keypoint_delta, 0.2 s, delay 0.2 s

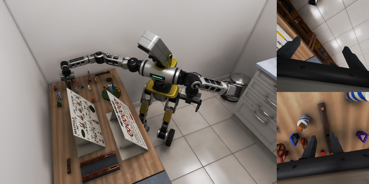R -619 1059 1131, -10 100 2, -93 -8 -35, 34. L 295 832 682, 0 100 0, 91 0 -40, 110. Base. Camera 1147, 0 72 70, 100 1 0

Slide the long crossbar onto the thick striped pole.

R489525495488498520488496520 B500500500
